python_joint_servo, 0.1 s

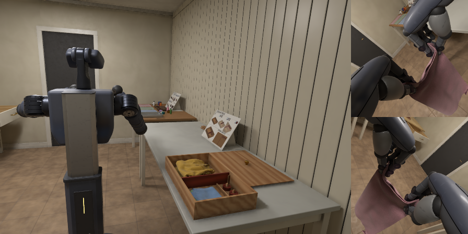R joints 47 19 -23 125 46 -102 15, 493 -70 303, 16 13 -98, 75 62 21, 0, tips 13 40 122, 21 48 125, 4 50 126, -12 47 122, -28 49 109. L joints 75 30 -62 128 45 -93 61, 479 22 303, 19 -8 -98, -90 37 -21, 0, tips 13 -43 125, 21 -54 127, 3 -52 128, -13 -47 121, -28 -49 109. Torso joints 714. Base. Camera -1119 -144 605, 94 -29 -21, -28 -96 4
right.servo_j([0.817, 0.329, -0.406, 2.179, 0.809, -1.775, 0.262])
right.gripper.move(0.000)
right.move_thumb(0.013, 0.040, 0.122)
right.move_index(0.021, 0.048, 0.125)
right.move_middle(0.004, 0.050, 0.126)
right.move_ring(-0.012, 0.047, 0.122)
right.move_little(-0.028, 0.049, 0.109)
left.servo_j([1.307, 0.526, -1.090, 2.229, 0.792, -1.622, 1.068])
left.gripper.move(0.000)
left.move_thumb(0.013, -0.043, 0.125)
left.move_index(0.021, -0.054, 0.127)
left.move_middle(0.003, -0.052, 0.128)
left.move_ring(-0.013, -0.047, 0.121)
left.move_little(-0.028, -0.049, 0.109)
torso.move(0.714)
base.move(0.000, 0.000, 0.000)

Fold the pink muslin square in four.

right.servo_j([0.817, 0.329, -0.406, 2.174, 0.810, -1.772, 0.258])
right.move_thumb(0.020, 0.070, 0.106)
right.move_index(0.018, 0.027, 0.114)
right.move_middle(0.005, 0.037, 0.120)
right.move_ring(-0.012, 0.048, 0.122)
right.move_little(-0.027, 0.049, 0.109)
left.servo_j([1.306, 0.526, -1.091, 2.224, 0.792, -1.619, 1.065])
left.move_thumb(0.017, -0.065, 0.117)
left.move_index(0.020, -0.037, 0.120)
left.move_middle(0.004, -0.042, 0.122)
base.move(-0.035, 0.000, 0.000)
